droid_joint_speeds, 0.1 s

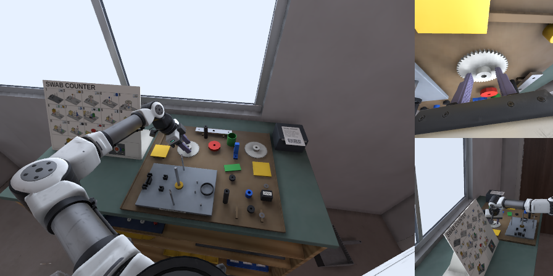R joints -40 91 99 85 61 66 65, 791 -134 30, -10 -49 -87, 98 -21 0, 46. Torso joints 619. Base. Head -20 43. Camera 248 -28 596, 68 -25 -69, -34 -94 0

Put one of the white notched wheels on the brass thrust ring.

[0.00, 0.00, 0.00, 0.00, 0.00, 0.00, 0.00, 0.95, 0.000, 0.000, 0.000, 0.00, 0.00, 0.00]
